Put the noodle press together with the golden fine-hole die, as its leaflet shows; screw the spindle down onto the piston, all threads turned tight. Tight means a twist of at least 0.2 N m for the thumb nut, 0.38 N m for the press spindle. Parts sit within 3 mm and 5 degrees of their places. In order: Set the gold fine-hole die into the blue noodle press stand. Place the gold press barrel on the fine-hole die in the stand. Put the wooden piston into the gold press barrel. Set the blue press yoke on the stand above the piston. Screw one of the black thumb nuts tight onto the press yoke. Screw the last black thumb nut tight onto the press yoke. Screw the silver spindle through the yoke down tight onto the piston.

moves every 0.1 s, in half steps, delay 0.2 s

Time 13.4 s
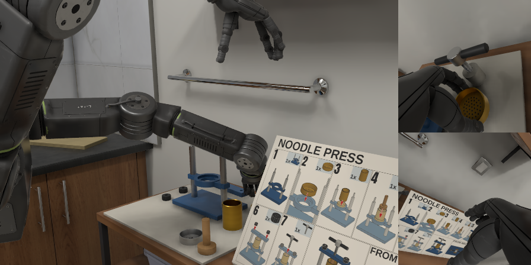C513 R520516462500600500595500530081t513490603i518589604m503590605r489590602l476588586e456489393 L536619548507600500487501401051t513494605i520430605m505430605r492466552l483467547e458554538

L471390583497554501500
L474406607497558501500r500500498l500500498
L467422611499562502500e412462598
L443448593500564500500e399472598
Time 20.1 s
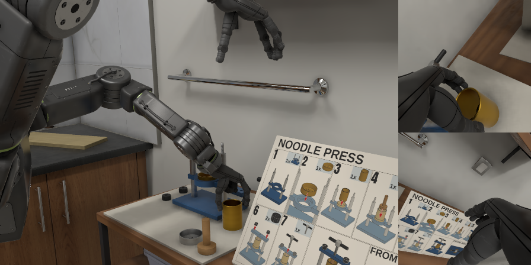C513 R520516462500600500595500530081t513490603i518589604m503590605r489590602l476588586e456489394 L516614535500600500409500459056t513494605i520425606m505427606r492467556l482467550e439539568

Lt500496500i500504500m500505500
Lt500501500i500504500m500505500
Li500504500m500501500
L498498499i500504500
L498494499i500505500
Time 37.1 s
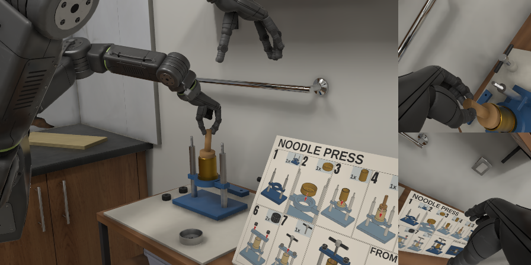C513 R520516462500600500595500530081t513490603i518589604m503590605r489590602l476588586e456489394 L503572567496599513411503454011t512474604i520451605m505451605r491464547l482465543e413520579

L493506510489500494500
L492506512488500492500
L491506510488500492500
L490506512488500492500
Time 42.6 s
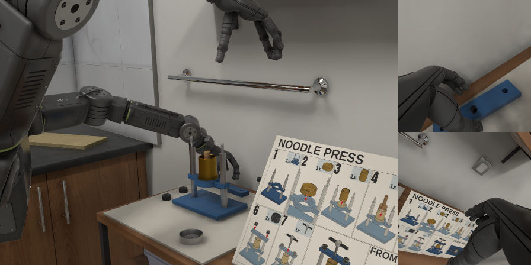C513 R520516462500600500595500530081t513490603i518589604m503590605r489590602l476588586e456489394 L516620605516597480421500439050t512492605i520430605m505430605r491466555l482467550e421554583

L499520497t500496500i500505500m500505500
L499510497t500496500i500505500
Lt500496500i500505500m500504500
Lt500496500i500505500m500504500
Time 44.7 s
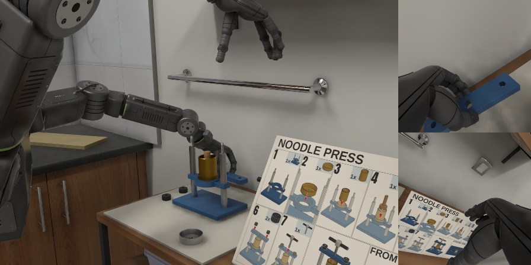C513 R520516462500600500595500530081t513490603i518589604m503590605r489590602l476588586e456489393 L515611602516597480421500438026t512480605i519442605m506442605r492466551l483467546e417548585

L474364424500492500500r500499498l500499499e468442500
L469370419500492500500e472444497
L463380411
L456406408500496500500
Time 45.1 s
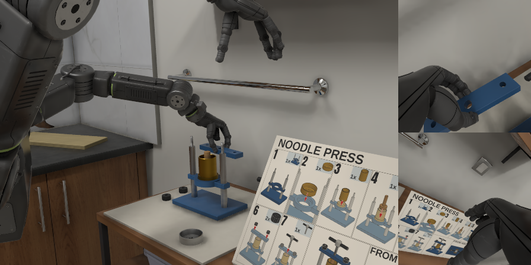C513 R520516462500600500595501530081t513490603i518589604m503590605r489590602l476588586e456489394 L511588591517597481424500435026t512481605i519442605m506442605r492466549l482467544e410536586

L453436411t504468487r500499499l500499499
L461476433
L474500456497500501500
L488510479
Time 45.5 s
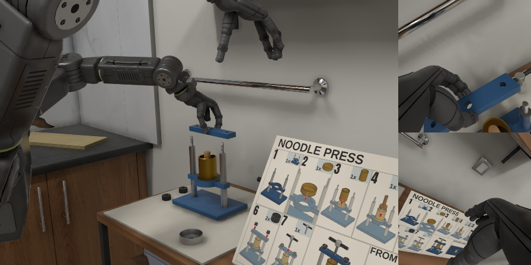C513 R520516462500600500595500530081t513490603i518589604m503590605r489590602l476588586e456489394 L504572576518597482426501433026t512481605i519442605m506442605r492465548l482466544e404529586

hold
hold
hold
hold
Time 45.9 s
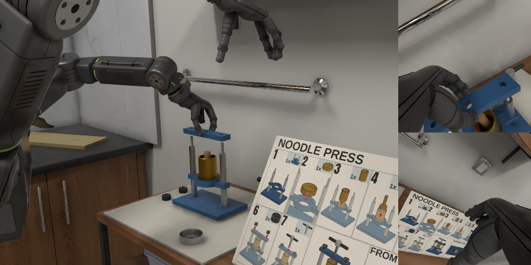C513 R520516462500600500595500530081t513490603i518589604m503590605r489590602l476588586e456489394 L501573571518597481426500432026t512480605i519442605m506442605r492465547l482465543e403529587

hold
hold
L499500496500498500500
L498504493500496500500
L498506493
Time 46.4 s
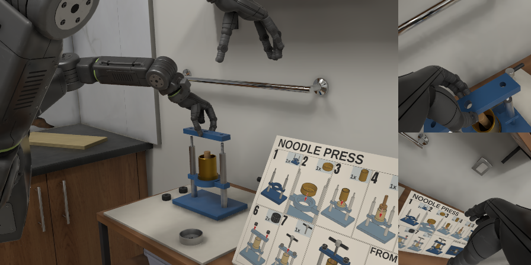C513 R520516462500600500595500530081t513490603i518589604m503590605r489590602l476588586e456489394 L501573571517597480426500432026t512480605i519442605m506442605r492465547l482465543e403530587

L497508495
L497508497
L498510499
L498508499
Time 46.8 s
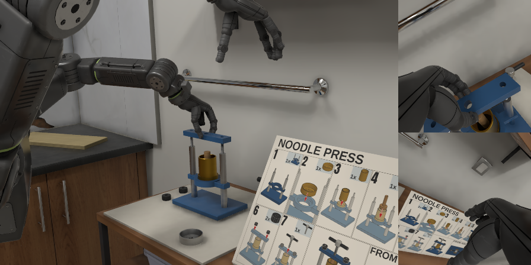C513 R520516462500600500595500530081t513490603i518589604m503590605r489590602l476588586e456489394 L501575570518596481427499431026t512480605i519442605m506442605r492465547l482465543e404530587

L499508497
L497508497
L497510497
L496510499
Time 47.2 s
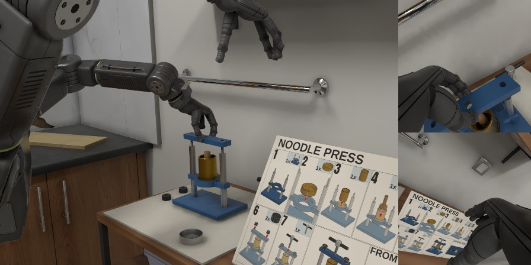C513 R520516462500600500595500530081t513490603i518589604m503590605r489590602l476588586e456489394 L501577570518597481427499431026t512480605i519442605m506442605r492465547l482465543e404531587

L498510499
L498510499e505496497
L499508497
L497506497t505468487r500499499
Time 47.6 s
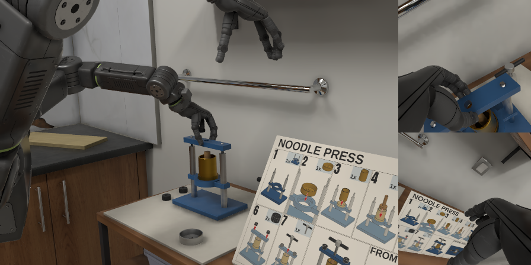C513 R520516462500600500595500530081t513490603i518589604m503590605r489590602l476588586e456489394 L501580570518596481427499431026t512480605i519442605m506442605r492465547l482465543e404532587

L497504497
L497504497
L499504497
hold
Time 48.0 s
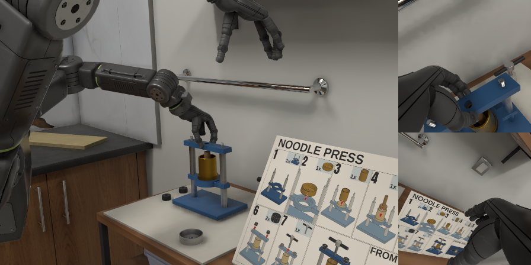C513 R520516462500600500595500530081t513490603i518589604m503590605r489590602l476588586e456489394 L501582570518596481427499431026t513480605i519442605m506442605r492464547l482465543e404531587

hold
L499502497t503475492i499512497m499513496
Lt501491498i500504499m500504499
Lt500501500i500499500m500499500
L498496499t500501500i500499500
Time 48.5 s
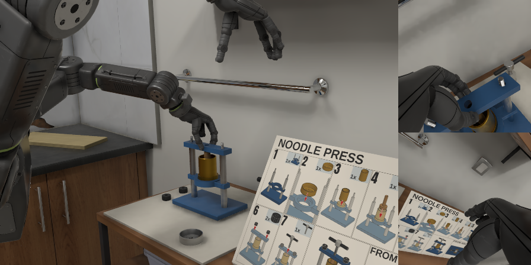C513 R520516462500600500595500530081t513490603i518589604m503590605r489590602l476588586e456489394 L501583570518596481427500431027t513481605i520441605m506441606r492464547l482465543e404532587

L496480501t500502500i500498500m500499500
L489460507501500503500t500502500i500498500m500498500
L469446530505500504500t500506500i500495500m500494500r500501501l500500501
L442448555510502507500t500509500i500491500m500491500l501502502
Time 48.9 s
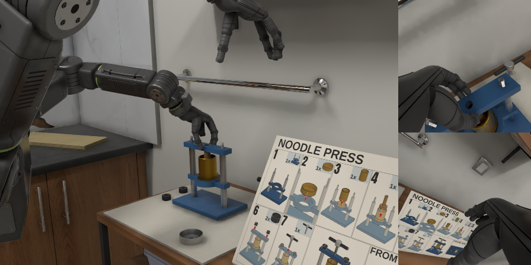C513 R520516462500600500595500530081t513490603i518589604m503590605r489590602l476588586e456489394 L501581570518597481427500431031t513483605i520439605m506440606r492464547l482465543e404532587

L414470578515504513500t500507500i500493500r500502505l500502504
L395504586520504517500t500503500r500501504l500501503
L388548569521506519500e408546517
L392586547522508517500r500500504l500500501e414556512
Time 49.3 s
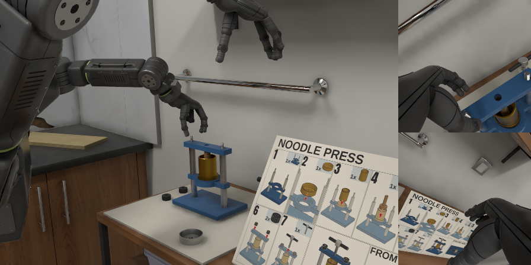C513 R520516462500600500595500530081t513490603i518589604m503590605r489590602l476588586e456489394 L491574580513598486427500432047t512491605i520431605m506431606r492466550l482467546e396532589

L411618522516508516500r500501504l500500501e434562508
L435640506511508512500r500501503l500500501e456560505
L458650499l501500501e484550503
L476650497504504506500l501500503e503540505
